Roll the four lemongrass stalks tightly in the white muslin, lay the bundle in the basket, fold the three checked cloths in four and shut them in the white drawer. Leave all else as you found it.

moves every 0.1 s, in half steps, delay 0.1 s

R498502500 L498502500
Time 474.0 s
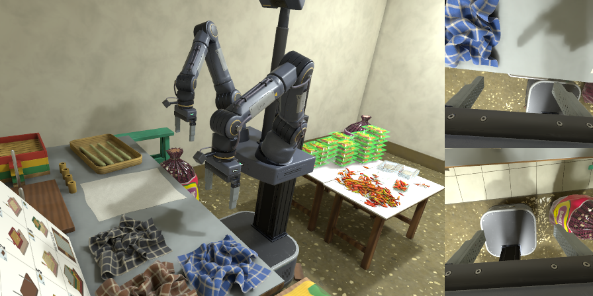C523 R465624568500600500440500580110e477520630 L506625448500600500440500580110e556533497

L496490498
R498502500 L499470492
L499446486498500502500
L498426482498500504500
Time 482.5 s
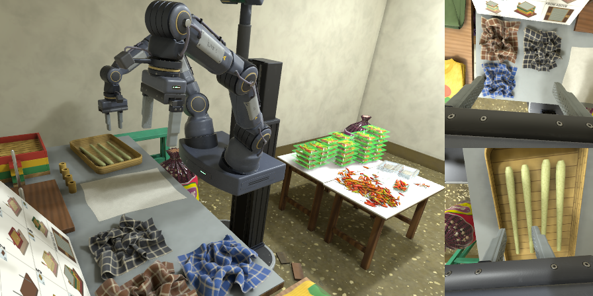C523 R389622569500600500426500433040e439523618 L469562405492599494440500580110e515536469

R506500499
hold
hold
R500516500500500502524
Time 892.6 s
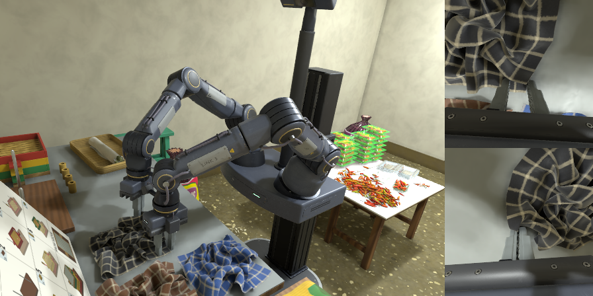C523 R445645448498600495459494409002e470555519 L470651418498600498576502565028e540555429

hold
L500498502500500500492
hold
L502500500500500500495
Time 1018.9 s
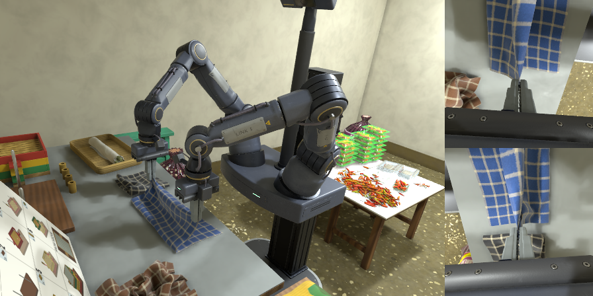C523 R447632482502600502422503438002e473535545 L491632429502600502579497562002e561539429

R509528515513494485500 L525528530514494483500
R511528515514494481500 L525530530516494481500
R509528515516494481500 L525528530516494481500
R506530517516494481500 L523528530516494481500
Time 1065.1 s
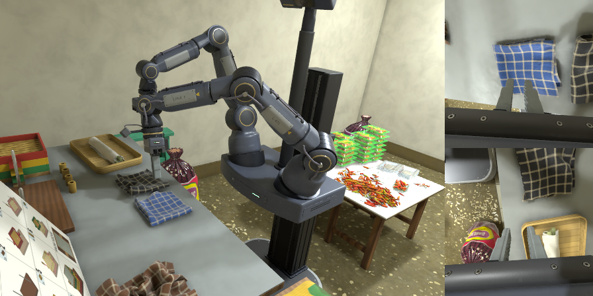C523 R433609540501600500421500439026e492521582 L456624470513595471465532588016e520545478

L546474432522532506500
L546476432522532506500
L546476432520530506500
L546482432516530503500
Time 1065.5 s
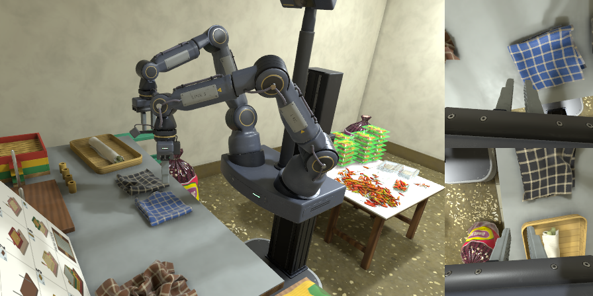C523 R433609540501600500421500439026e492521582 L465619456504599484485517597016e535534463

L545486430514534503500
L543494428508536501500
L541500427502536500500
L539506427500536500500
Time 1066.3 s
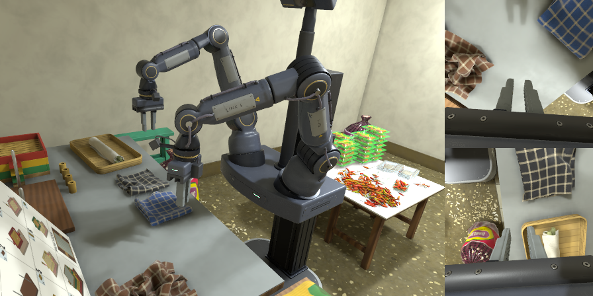C523 R433609540501600500421500439026e492521582 L481618426497600492535508593016e555531444

L539506425498536500500
L539506427500536500500
L539506425500538500500
L539506425500538500500
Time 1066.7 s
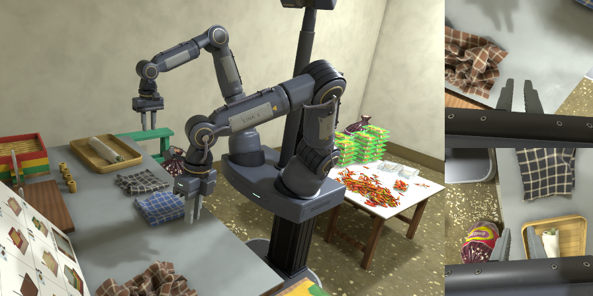C523 R433609540500600500421500439026e492521582 L489620410495600493559508580016e561533437

L536506431500536500500
L524504458500522500500
L512500483
hold
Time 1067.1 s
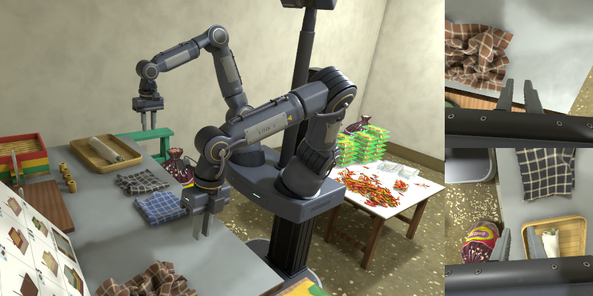C523 R433609540500600500421500439026e492521582 L495621399494600495574508567016e566535432

hold
hold
hold
L500500504
hold
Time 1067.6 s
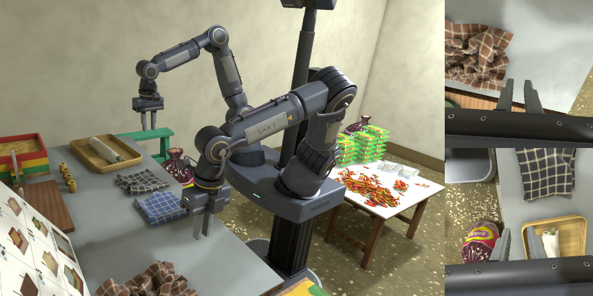C523 R433609540500600500421500439026e492521582 L495621399494600495574508567016e566535432

hold
hold
B500504500
B500517500
B500533500
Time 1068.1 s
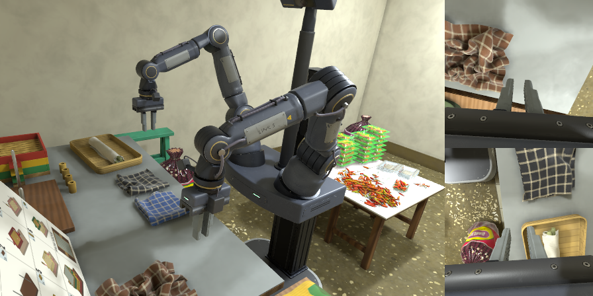C523 R433609540501600500421500439026e492521582 L495621399494600494574508567016e566535432

B500544500
B500544500
B500535500
B500518500
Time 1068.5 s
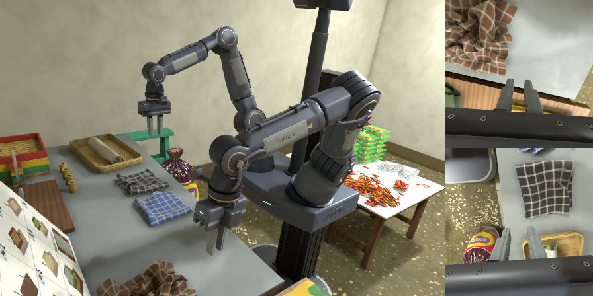C523 R443609526500600500421500439026e502521569 L505622385494600495574508567016e576535419

hold
hold
hold
hold
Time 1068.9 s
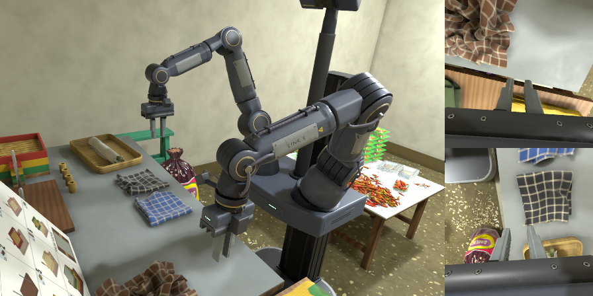C523 R445609523500600500421500439026e505522565 L507621383494600494574508567016e578535416

hold
hold
hold
R510500481500500500505 L500502500500500500514
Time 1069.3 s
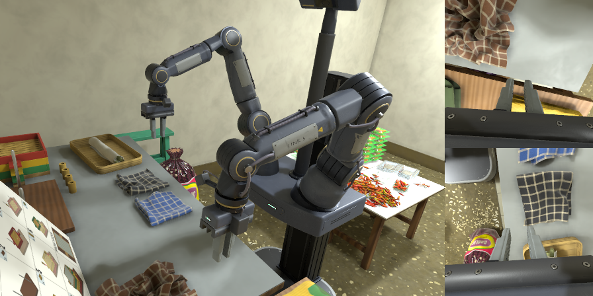C523 R445609523500600500421500439026e505521565 L508621382494600495574508567016e579535416

R518502457500502500500 L500506496500502500500
R527506430 L499510494
R530508414500502500500 L497512492500502498500
R535508405500502500500 L497514492500502498500
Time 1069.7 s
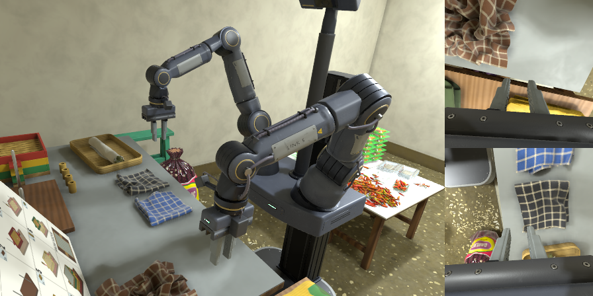C523 R448610515500600500420500440028e503522563 L507623382494600495574508566030e578536415

R535506407500504500500 L497514492502504498500
R535506409 L497514494
R535508409500502502500 L497512494500502500500
R535508407498502502500 L497514492500502500500
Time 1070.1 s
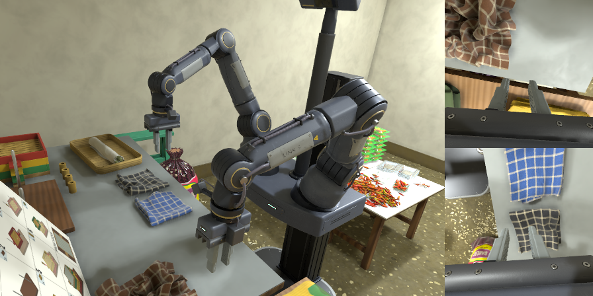C523 R455612495501600500419501442031e497524554 L506626380495600496576506565030e575539413

R535506409498504500500 L499514492
R533508407 L497514492500504498500
R531512408500504500500 L497512492500504498500
R529516406500504502500 L497514494
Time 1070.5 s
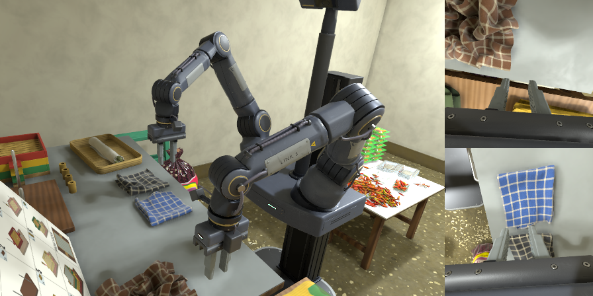C523 R462613476500600500418500443031e493526542 L505629378496600496577506564030e574541411

R525516406498506502500 L497514494502502500500
R523518408498506502500 L497512494
R521520407498506502500 L497512494500504498500
R521522407498506502500 L497512494
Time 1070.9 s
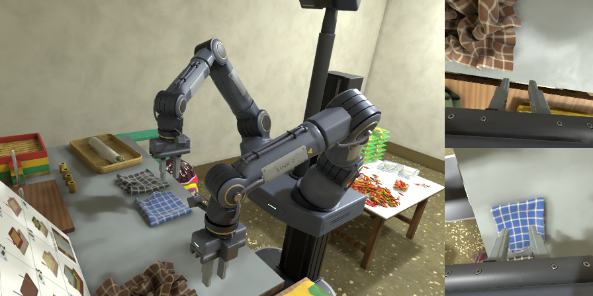C523 R467617456499600500415499447031e491532526 L504632376496600497578505562030e572544410

R521522407498506502500 L495512493500502500500
R520522409498506502500 L496508496500502500500
R521522407498506502500 L498504498
R518524409498508502500
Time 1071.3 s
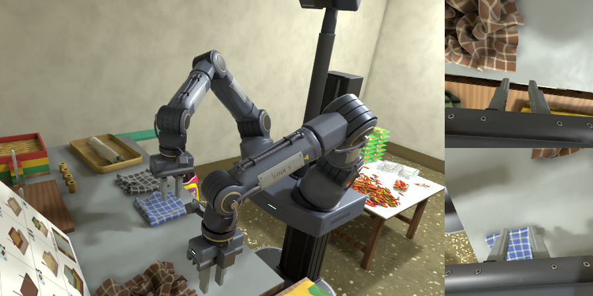C523 R471622436498600499413498450031e491540509 L503635374497600498579504561030e570546408

R518526415498508502500
R515536423498506502500 L502498502
R514546431498506502500
R509544449
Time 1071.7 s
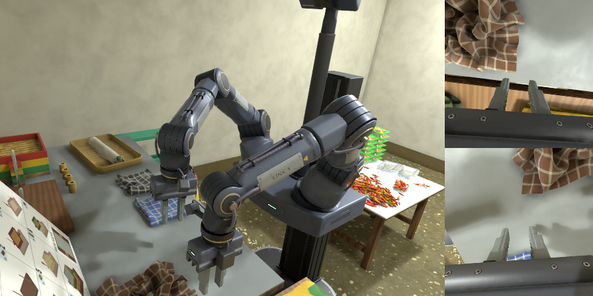C523 R475628417497600499411497455031e495552493 L503635374497600497580504560030e570546408

R505530470498504500500
R501514488
hold
hold
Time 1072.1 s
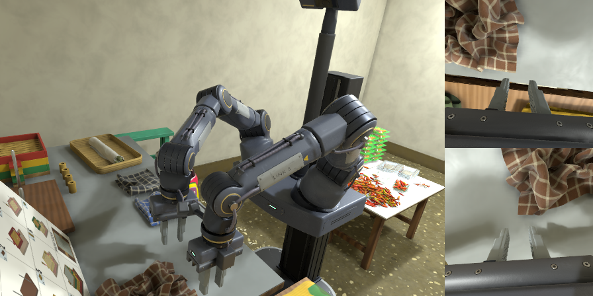C523 R476635409497600499409497458031e497561485 L503635374497600497580504560030e570546408

hold
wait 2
R499498506
hold
hold
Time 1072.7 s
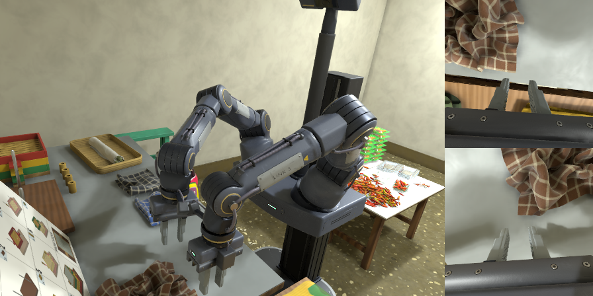C523 R476635410497600498410497458031e497561485 L503635374497600498580504560030e570546408

R500498504
hold
R500500502 L500500502500500500503
R500504500500504500500 L496504502
R498512496500508500500 L492512499500498500500
R497520492500514500500 L488518497500496500500
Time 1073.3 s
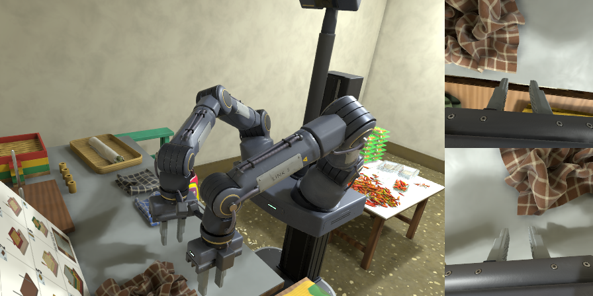C523 R476636409497600498409497459031e497561485 L503636374497600498580504560033e569547408

R497524488500516500500 L486524497500496500500
R497526486500518500500 L484526495500496498500
R497526486500516500500 L484526495500494498500
R497528490500514500500 L486526497
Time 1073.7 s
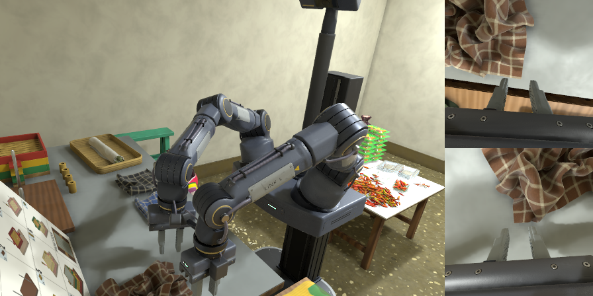C523 R475641406497600499405497470031e498567482 L500642372498600498578503563033e566551407

R497530494500510500500 L490528499
R496530498 L496530502
R496528500 L500528502
R498520500 L502520502
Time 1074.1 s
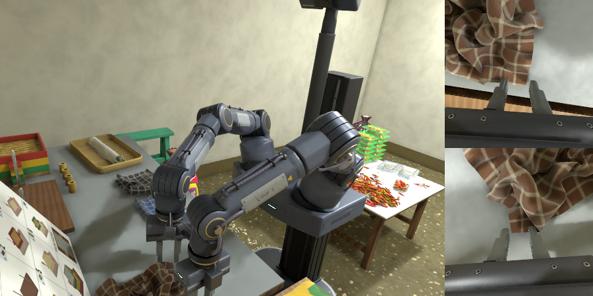C523 R474648404497600500403497476031e499574479 L498648372498600498577503564033e562555406

R498512502 L502512502
R500506502 L500506502
hold
hold
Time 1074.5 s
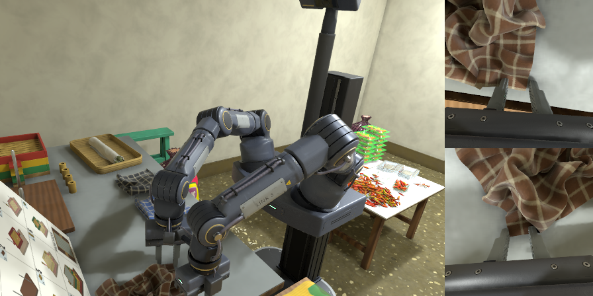C523 R474651404497600499403497476031e499576478 L498651372498600498577503564033e562556405

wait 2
R504502502 L502500502
R506506501 L502502502
L500502502
L500500502
hold
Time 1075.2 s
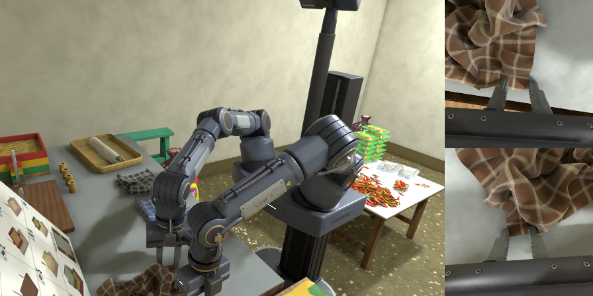C523 R475651404497600499403497476031e499576478 L498651372498600498577503564033e562557405

hold
R502500502500500498492 L502498502500498500492
hold
L500498502500500500500
hold
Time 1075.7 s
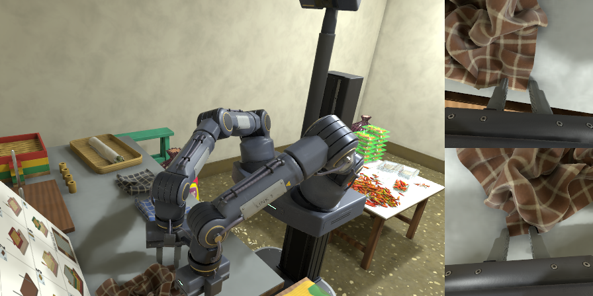C523 R475651404498600499403498476031e499577478 L498651372498600498576503565033e562557405

L500498502500500500492
R502500504500500500492
L502498504500500500492
R502502504500500500494
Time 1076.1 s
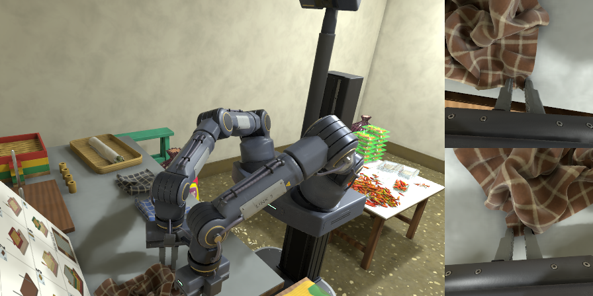C523 R475651403498600499403497476015e499577478 L498651372498600498576503565018e562557405

L500498502500500500496
R502500504500500500497
L500500502500500500497
hold
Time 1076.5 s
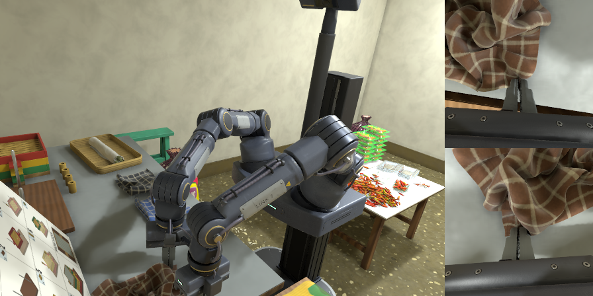C523 R475651404497600499403497476000e499577478 L498651372498600498576502565003e562557405

hold
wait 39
R504496502500500502500
R506492501
R506492501
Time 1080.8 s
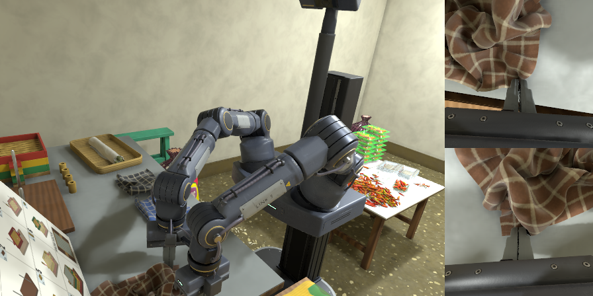C523 R475651403496600499403496476000e499576478 L498651372498600498576502564002e562557405

hold
R502496504
hold
R500498502498500502500
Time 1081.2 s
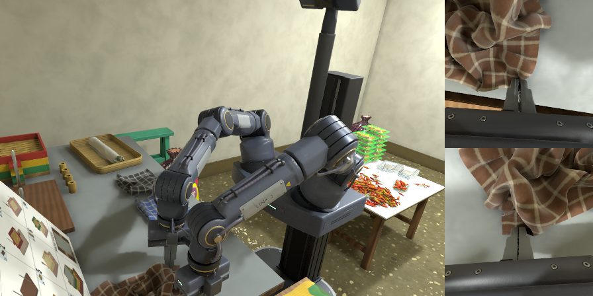C523 R476650403496600499403496476000e500576478 L498651372498600498576502564002e562557405

hold
hold
R504498504500500500532
R506498505
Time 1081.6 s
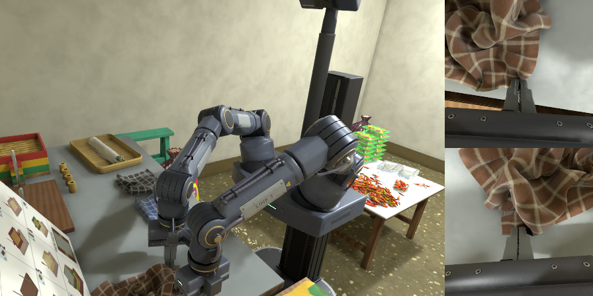C523 R476650403496600499403495476000e499575478 L498651372498600498576503564002e562557405

R508498505
R506498505
hold
R502498502
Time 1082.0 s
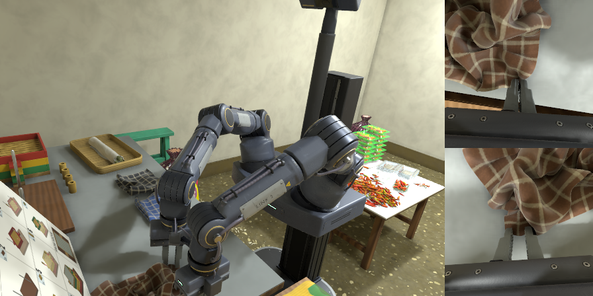C523 R477650404496600499403495476026e500574478 L498651372498600498576503564002e562557405

hold
hold
hold
R502504502500500498500
R504508500
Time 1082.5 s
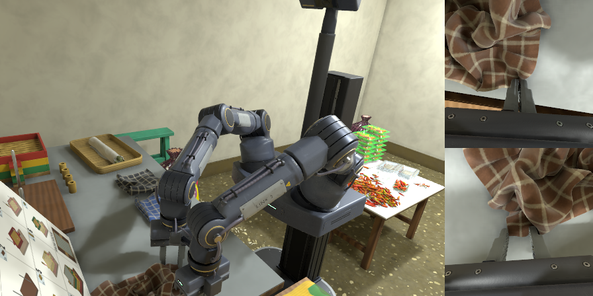C523 R477650404496600499403496476032e500574478 L498651372498600498576503564002e562557405

R504506500500500498500
R504502500
hold
hold
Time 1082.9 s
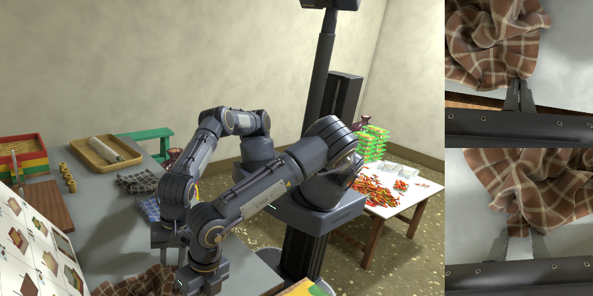C523 R477651403497600499403497476032e500575478 L498651372498600498576503564002e562557405

R502502502500500500492
hold
hold
R502502504500500500492
hold
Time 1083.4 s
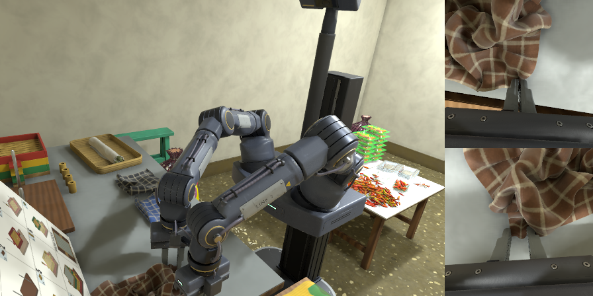C523 R477651403497600499403496476019e500576478 L498651372498600498576502564002e562557405

R502502504500500500492
hold
R502502504500500498496
hold
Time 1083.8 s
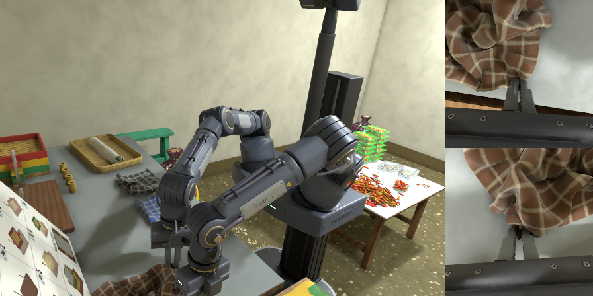C523 R477651403496600499403496476004e500575478 L498651372498600498576502564002e562557405

R502502504500500500497
hold
R502502504
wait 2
R501486510500494500500 L506482505498502502500
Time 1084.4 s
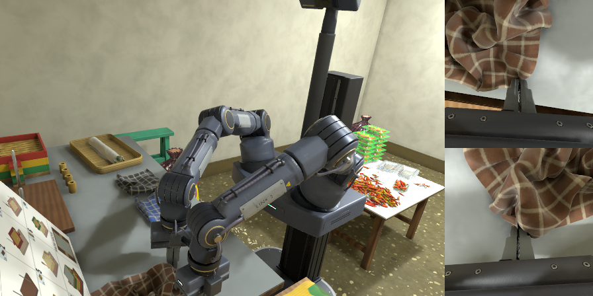C523 R477651403497600499403496476002e500575478 L498651372498600498576502564002e562557405

R503466516500488502500 L509464509498504504500
R504444524500482504500 L513442511495506506500
R505432531497480506500 L517434514495508506500
R504428539497482506500 L520430518
